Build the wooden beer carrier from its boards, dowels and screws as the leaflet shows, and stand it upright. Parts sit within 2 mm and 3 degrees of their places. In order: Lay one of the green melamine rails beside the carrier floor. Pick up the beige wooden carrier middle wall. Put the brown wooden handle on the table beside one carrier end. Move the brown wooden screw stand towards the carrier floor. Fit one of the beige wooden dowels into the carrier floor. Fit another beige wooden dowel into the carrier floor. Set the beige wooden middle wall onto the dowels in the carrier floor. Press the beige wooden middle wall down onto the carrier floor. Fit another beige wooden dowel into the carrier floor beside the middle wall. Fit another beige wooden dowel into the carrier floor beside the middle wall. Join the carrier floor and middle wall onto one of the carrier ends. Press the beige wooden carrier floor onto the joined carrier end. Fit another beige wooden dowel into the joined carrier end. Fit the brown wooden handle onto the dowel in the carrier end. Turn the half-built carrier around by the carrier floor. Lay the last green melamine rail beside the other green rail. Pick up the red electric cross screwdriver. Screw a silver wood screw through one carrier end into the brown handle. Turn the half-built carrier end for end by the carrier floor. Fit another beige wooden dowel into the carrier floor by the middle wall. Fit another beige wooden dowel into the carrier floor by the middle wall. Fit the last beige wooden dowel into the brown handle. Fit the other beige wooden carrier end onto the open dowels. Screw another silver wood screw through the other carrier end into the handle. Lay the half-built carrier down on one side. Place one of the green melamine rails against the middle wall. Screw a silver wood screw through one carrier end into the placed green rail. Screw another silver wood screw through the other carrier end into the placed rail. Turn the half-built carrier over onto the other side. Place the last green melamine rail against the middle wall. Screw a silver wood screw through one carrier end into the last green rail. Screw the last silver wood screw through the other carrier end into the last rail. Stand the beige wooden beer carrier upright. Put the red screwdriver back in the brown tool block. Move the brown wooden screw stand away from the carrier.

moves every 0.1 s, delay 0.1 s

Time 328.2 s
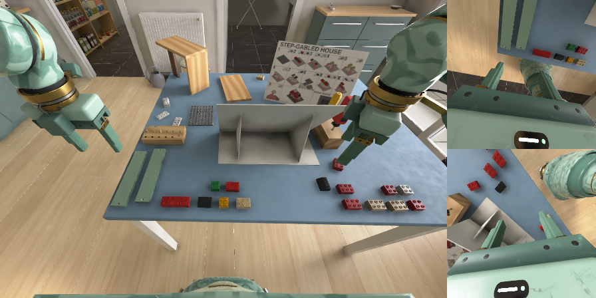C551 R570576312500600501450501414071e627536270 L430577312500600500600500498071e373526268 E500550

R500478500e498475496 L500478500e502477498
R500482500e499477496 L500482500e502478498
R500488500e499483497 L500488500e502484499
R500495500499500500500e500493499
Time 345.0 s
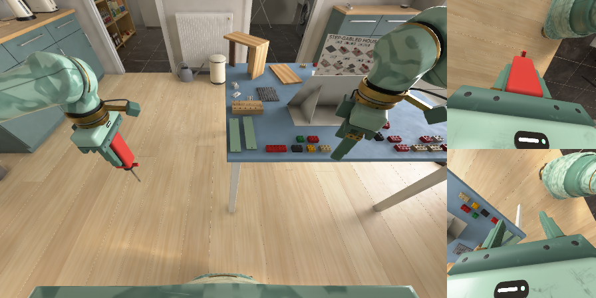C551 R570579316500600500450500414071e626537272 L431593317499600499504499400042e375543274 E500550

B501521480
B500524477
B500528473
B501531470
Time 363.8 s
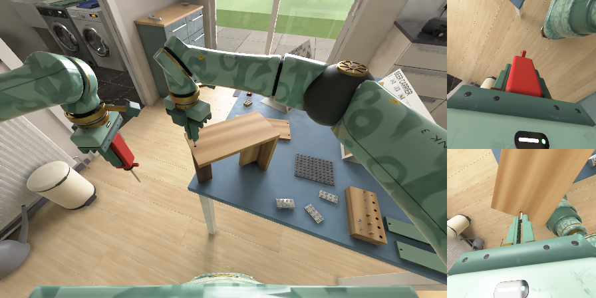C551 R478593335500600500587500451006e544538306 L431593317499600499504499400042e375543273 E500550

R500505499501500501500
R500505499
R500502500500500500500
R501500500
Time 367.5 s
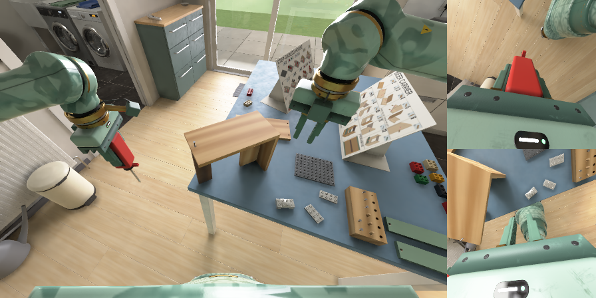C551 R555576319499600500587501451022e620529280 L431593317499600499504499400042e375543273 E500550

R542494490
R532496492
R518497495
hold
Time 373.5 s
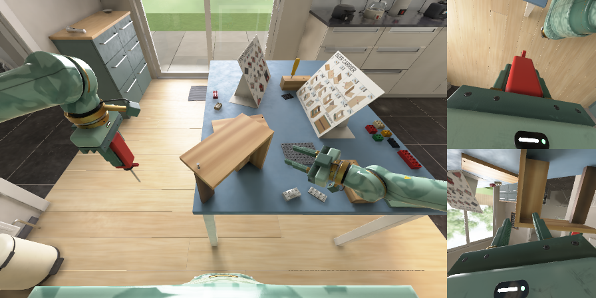C551 R556613337430525567438526426045e632556258 L431593317499600499504499400042e375542273 E500550

R496515506499503519500
R497521506498502519500
R494528507498501516500
R491537509499501512500
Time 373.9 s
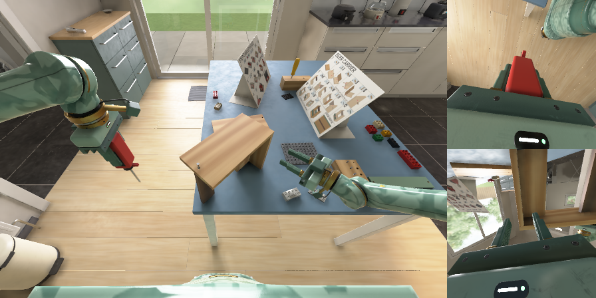C551 R554619340428508569432509427045e628564262 L431593317499600499504499400042e375543273 E500550

R486533513499501508500
R482518517
R485505515
R493500507
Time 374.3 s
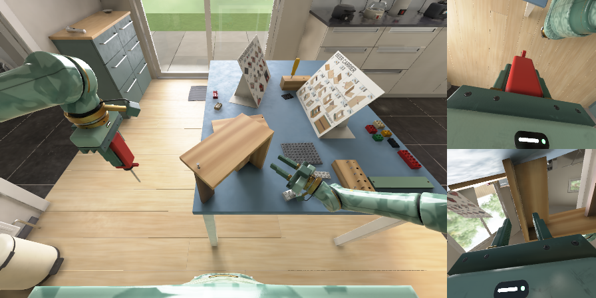C551 R548632346427500569431499427045e616577270 L431593317499600499504499400042e375542273 E500550

hold
hold
hold
R494499508501501501500
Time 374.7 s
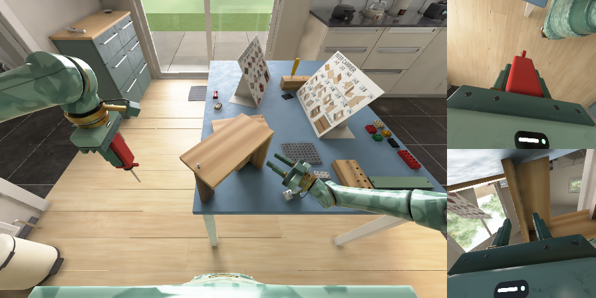C551 R547632347428500569431499428045e616577271 L431593317499600499504499400042e375543273 E500550

R488499516
R485499517
R486499514
R487499512501501500500
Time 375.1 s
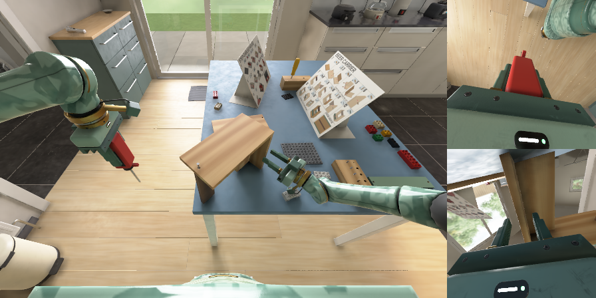C551 R542632353428499570430499428045e611579275 L431593317499600499504499400042e375543273 E500550

R487499512
R487499512500500500500
R488499513
R488499512
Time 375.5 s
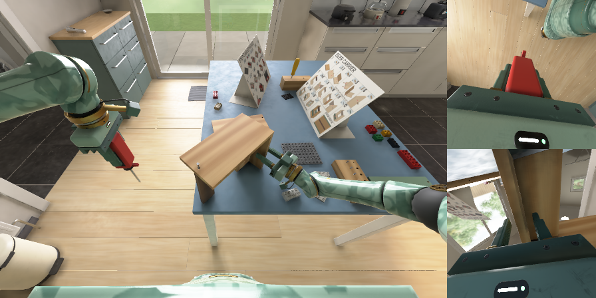C551 R537631358429498570430499429045e607581277 L431593317499600499504499400042e375543273 E500550

R489499510
R493499506
R497500502
hold
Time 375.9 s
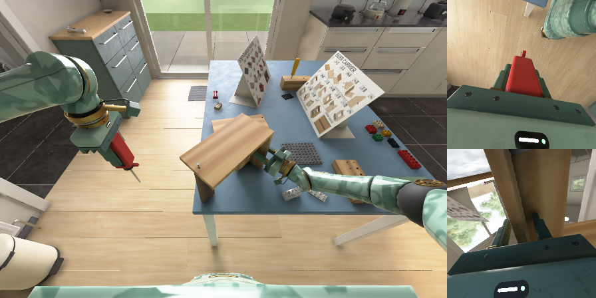C551 R533631362428498570430499428045e602582281 L431593317499600499504499400042e375543273 E500550

hold
R500499499500500500460
R500499499500500500460
R501499500500500500470
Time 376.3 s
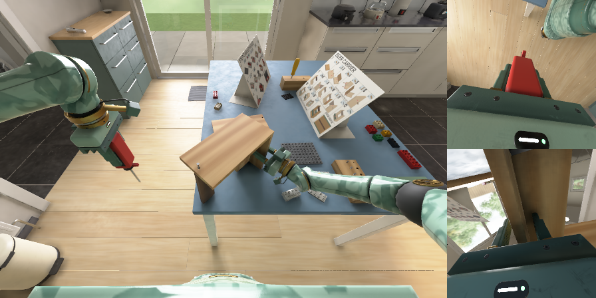C551 R533631362428498570430499428030e602582280 L431593317499600499504499400042e375543273 E500550

hold
hold
hold
hold
hold
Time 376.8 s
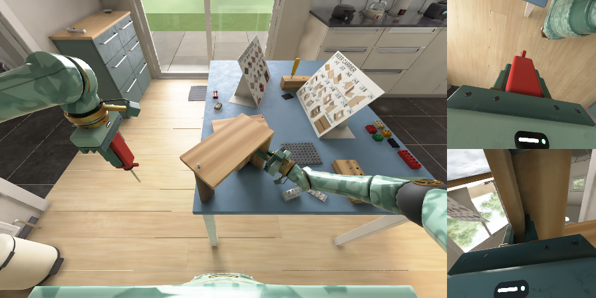C551 R533631362428498570430499428015e602582281 L431593317499600499504499400042e375543273 E500550

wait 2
L502497499
L511489499500496500500
L522480499500492500500
L533471498501489500500
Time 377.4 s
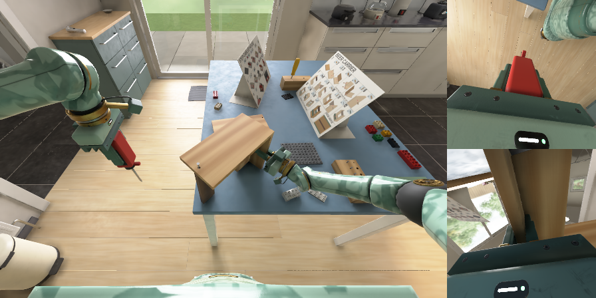C551 R533631362428498570430499428015e602582281 L436589317499600499509499400042e378540276 E500550

L540466498501488500500
L544463498500486500500
L544462498500486499500
L544462498501486499500
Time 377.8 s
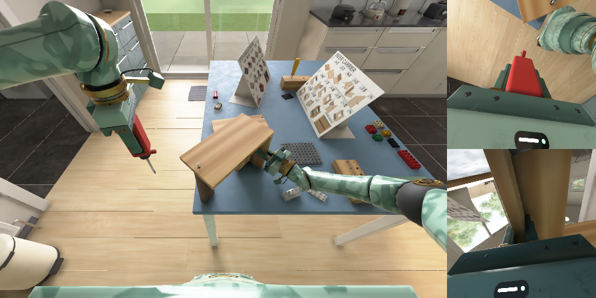C551 R533631362428498570430499428015e602582281 L451577317499600499526500403042e385532285 E500550

L544462497501486499500
L544462497500485500500
L544463498500485500500
L544468498501486499500
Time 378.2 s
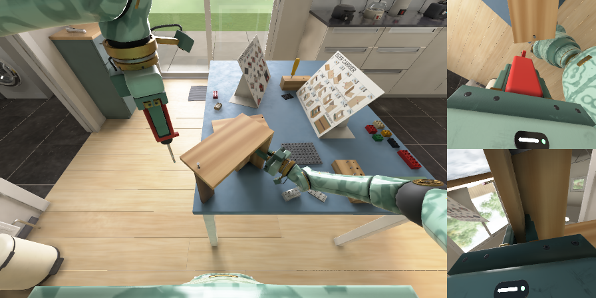C551 R533631362428498570430499428015e602582281 L469561316499600499546500411042e400516293 E500550

L541476498501487499500
L526497498501492499500
L510515499500497499500e506512508
L501516500e497515506
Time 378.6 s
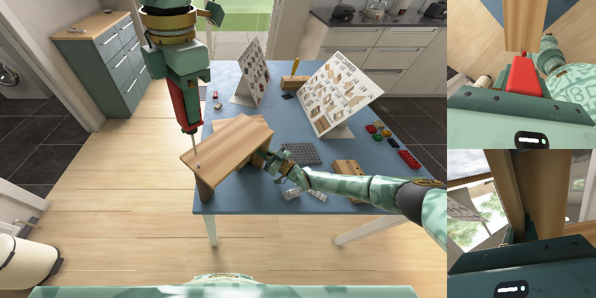C551 R533631362428498570430499428015e602582281 L483557315499600500559501419042e414508296 E500550

L499506500
hold
hold
L499502499501500500500
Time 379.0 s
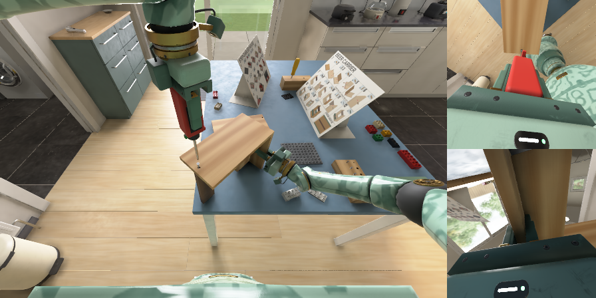C551 R533631362428498570430499428015e602582281 L483559315500600500559500419042e414509297 E500550

L499505498
L499506497501500501500
L500505497
L500505498
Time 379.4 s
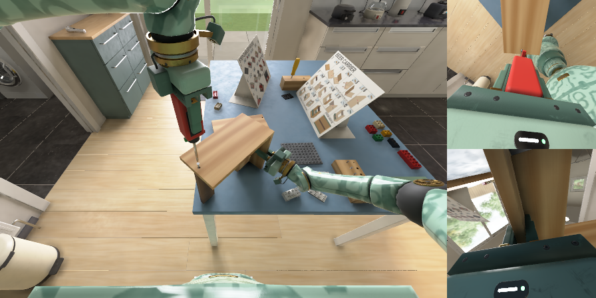C551 R533631362428498570430499428015e602582280 L483561315499600501559502419042e414510297 E500550

L500504499
L499503499
L500503499
L500502499
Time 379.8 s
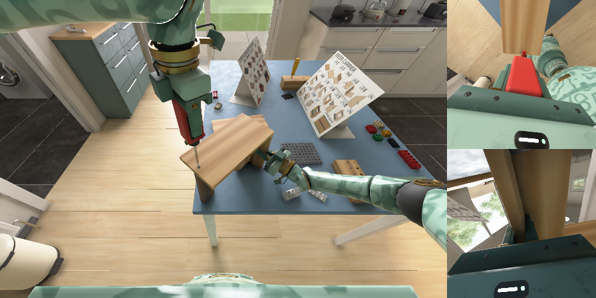C551 R533631362428498570430499428015e602582280 L483563315499600501559502419042e414511298 E500550

L500504499
L500504500
hold
L500505500
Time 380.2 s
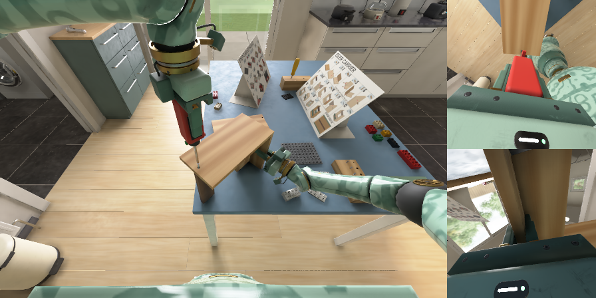C551 R533631362429499570430499429015e602582281 L483563315499600501559502420042e414511298 E500550

hold
hold
L500506500
hold
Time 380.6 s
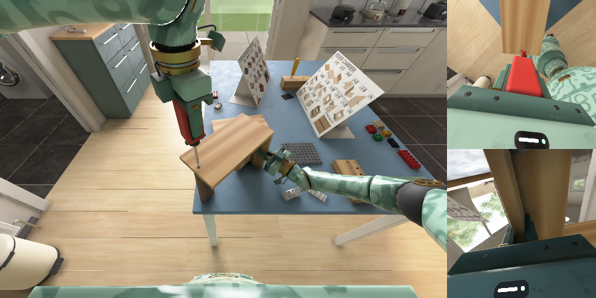C551 R533631362429499570430499429015e602582281 L483563315499600501559502420042e414511298 E500550

hold
L500506500
hold
hold
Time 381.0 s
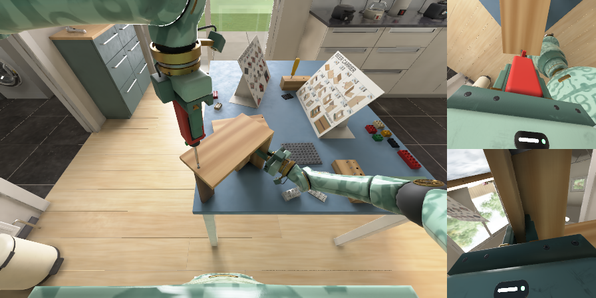C551 R533631362429499570430499429015e602582281 L483564315498600501560502420042e414511298 E500550

hold
L500506500
hold
L500506500
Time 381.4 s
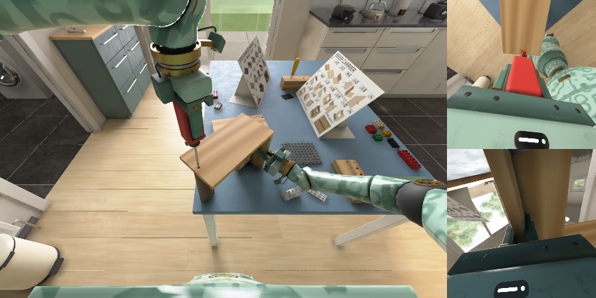C551 R533631362429499570430499429015e602582281 L483564315498600501560502420042e414511298 E500550

hold
L500506500
L500507500
hold
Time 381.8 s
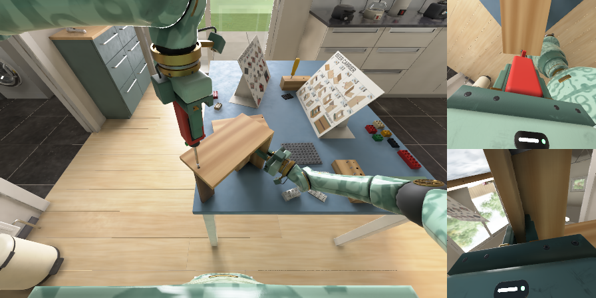C551 R533631362429499570430499429015e602582281 L483564315498600502560502420042e414512298 E500550

hold
hold
hold
L500508500
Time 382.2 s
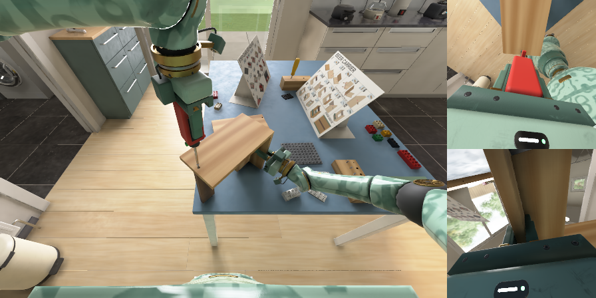C551 R533631362429499570430499429015e602582281 L483564315498600502560502420042e414512298 E500550

L500509500
L500510500
L500510500
L500511500
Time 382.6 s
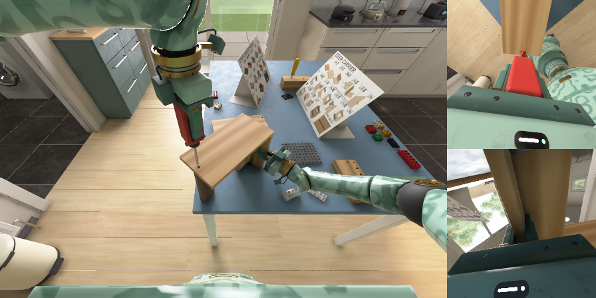C551 R533631362429499570430499429015e602582281 L483565315498600502560503420042e414512298 E500550

L500511500
L500511500
L500512500
hold
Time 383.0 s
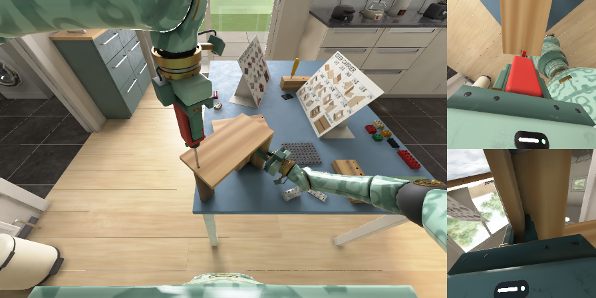C551 R533631362429499570430499429015e602582281 L483565315498600502560503420042e414512299 E500550

hold
L500512501
hold
hold
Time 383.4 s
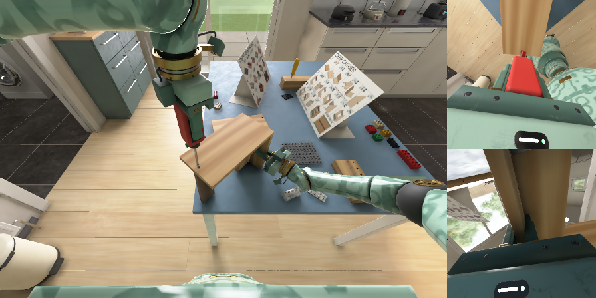C551 R533631362429499570430499429015e602582281 L483565315498600502560503420042e414512299 E500550

hold
L500511500
L500511500
L500511500
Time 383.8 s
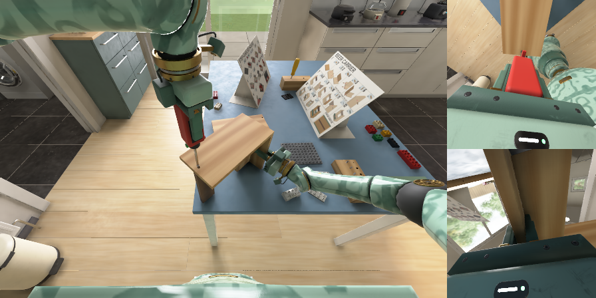C551 R533631362429499570430499429015e602582281 L483566315498600502560503420042e414512299 E500550

L500511500
L500511500
hold
L500511500
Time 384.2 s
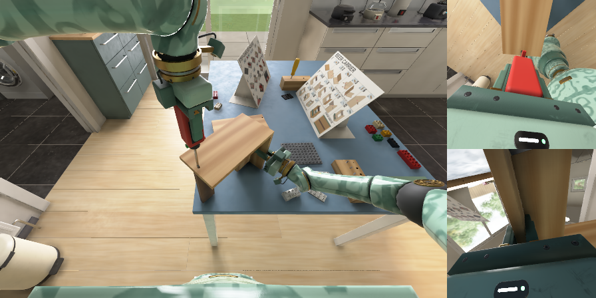C551 R533631362429499570430499429015e602582281 L483566315498600502560503420042e414513299 E500550

hold
L500511500
hold
L500511500
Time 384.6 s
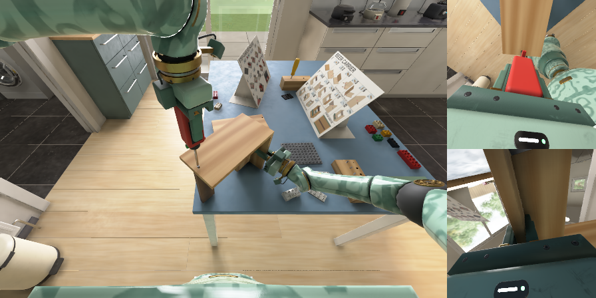C551 R533631362429499570430499429015e602582281 L483566315498600502560503420042e414513299 E500550

hold
L500511500
hold
L500511500
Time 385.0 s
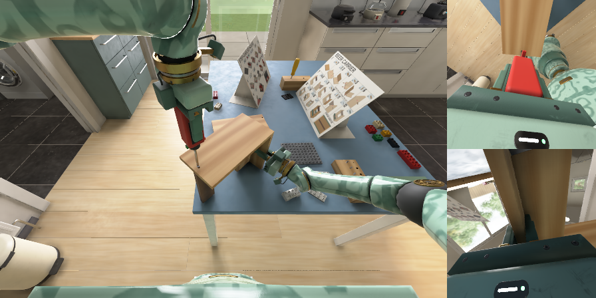C551 R533631362429499570430499429015e602582281 L483567315498600502560503420042e414513299 E500550

hold
L500511500
hold
L500511500
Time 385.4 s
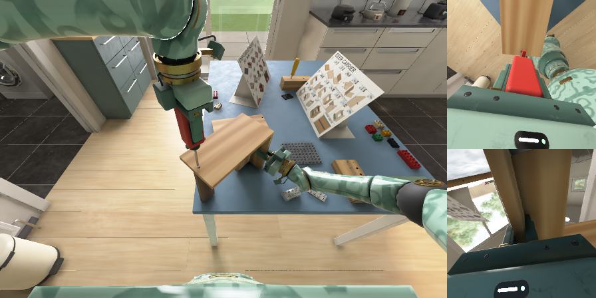C551 R533631362429499570430499429015e602582281 L483567315498600502560503420042e414513299 E500550

R499500500
L500511500
hold
L500511500
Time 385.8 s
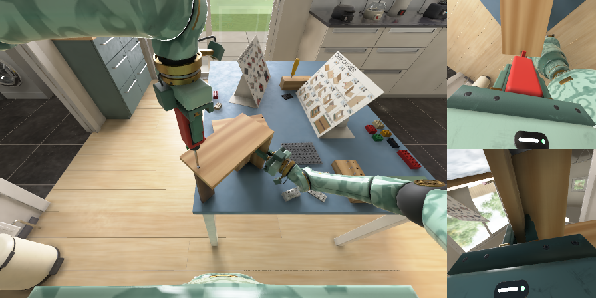C551 R533631362429499570430500429015e602582281 L483567315498600502560503420042e414513299 E500550

L500511500
hold
L500512500
hold
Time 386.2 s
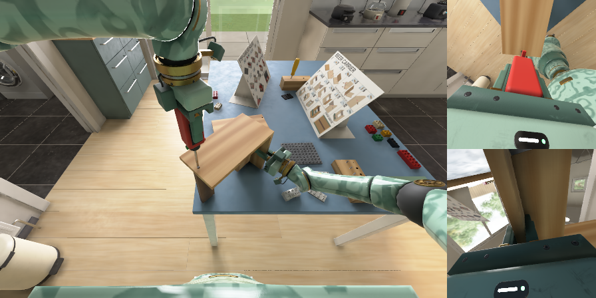C551 R533631362429499570430500429015e602582281 L483568315498600502561503420042e414514299 E500550

hold
hold
L500512501
hold
